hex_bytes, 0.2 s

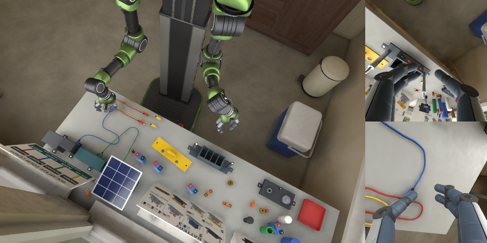R -339 1363 585, -29 95 -10, -95 -30 -7, 34, tips 0 -26 145, 12 25 147, -12 25 147. L 323 1234 438, 8 96 -25, 98 -3 17, 34, tips 0 26 146, 12 -25 147, -12 -25 147. Base. Camera 2175, 7 93 35, 100 -8 0

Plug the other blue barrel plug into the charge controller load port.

7D377F7A594868DAEDBB5800800800800800800800800800800800800800800800BA3800800800800800800800800800800800800
